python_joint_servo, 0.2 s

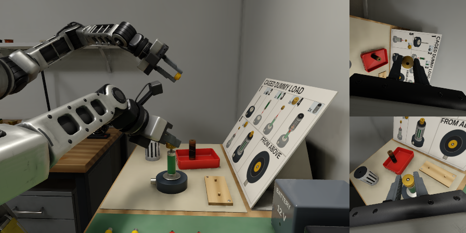R joints 74 35 -78 109 -136 50 43, 536 -2 126, 63 53 -56, 64 -77 0, 27. L joints 134 48 -123 106 -109 56 143, 577 235 280, 79 2 -62, 60 -21 77, 26. Torso joints 380. Camera 484 -568 319, 11 97 -22, 99 -11 -1
right.servo_j([1.289, 0.619, -1.364, 1.903, -2.373, 0.876, 0.742])
right.gripper.move(0.027)
left.servo_j([2.346, 0.846, -2.142, 1.849, -1.894, 0.979, 2.488])
left.gripper.move(0.026)
torso.move(0.380)

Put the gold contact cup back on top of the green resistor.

right.servo_j([1.275, 0.618, -1.367, 1.901, -2.389, 0.869, 0.745])
right.gripper.move(0.000)
left.gripper.move(0.000)
